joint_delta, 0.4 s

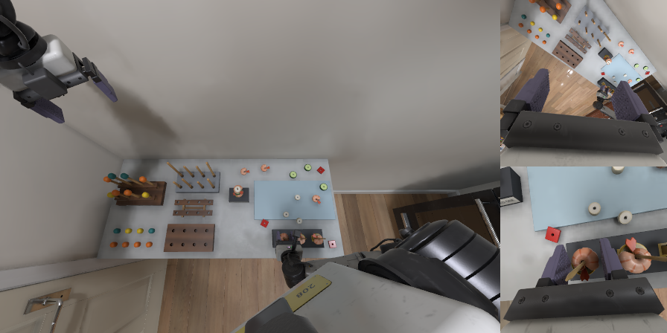R joints -21 28 -64 110 -50 -86 -74, 135 -157 100, 58 -34 -74, -50 -87 0, 46. L joints 106 26 -92 79 -76 98 -127, 593 134 637, 0 0 -100, 0 -100 0, 94. Torso joints 743. Base. Head -30 69. Camera 208 -28 926, 31 -18 -93, -50 -86 0

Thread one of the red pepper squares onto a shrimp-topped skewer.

R474521495634484425426497 B500500500
